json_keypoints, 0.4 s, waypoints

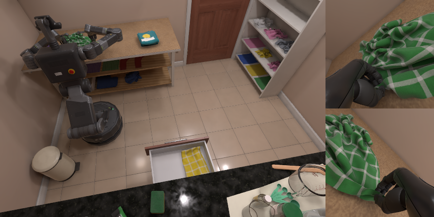R 567 -174 868, 10 1 -99, 99 12 10, 0, tips 16 43 122, 20 58 125, 5 58 125, -13 53 122, -28 55 110. L 604 115 834, 4 0 -100, -100 -3 -4, 3, tips 16 -43 120, 20 -59 124, 4 -63 124, -12 -60 122, -28 -62 109. Base. Camera -1254 -556 1863, 59 -11 -80, -23 -97 -4
{"right": {"points": [554.8, -175.3, 987.1, 557.0, -175.2, 866.7, 576.7, -172.8, 868.7], "thumb": [16.2, 43.1, 122.0], "index": [20.5, 58.0, 125.2], "middle": [4.6, 57.8, 124.8], "ring": [-12.5, 53.3, 121.7], "little": [-27.7, 55.2, 109.6]}, "left": {"points": [599.9, 114.3, 953.6, 593.1, 114.2, 833.3, 615.7, 114.9, 834.2], "thumb": [16.2, -43.2, 120.2], "index": [20.4, -59.1, 123.6], "middle": [3.8, -62.5, 123.8], "ring": [-12.3, -60.3, 121.9], "little": [-27.8, -62.5, 109.5]}, "base": [0.0, 0.0, 0.000]}

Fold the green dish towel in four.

{"right": {"points": [554.7, -175.4, 987.2, 556.8, -175.3, 866.8, 576.7, -172.8, 868.8], "thumb": [16.5, 53.0, 118.0], "index": [20.7, 50.5, 122.7], "middle": [4.7, 54.2, 123.3], "ring": [-12.5, 53.2, 121.7], "little": [-27.8, 55.2, 109.6]}, "left": {"points": [601.6, 114.3, 951.8, 595.7, 114.5, 831.6, 615.7, 115.1, 832.3], "thumb": [16.2, -49.4, 118.7], "index": [20.2, -52.3, 123.0], "middle": [3.7, -59.2, 123.9], "ring": [-12.3, -57.1, 121.9], "little": [-27.8, -59.6, 109.4]}}
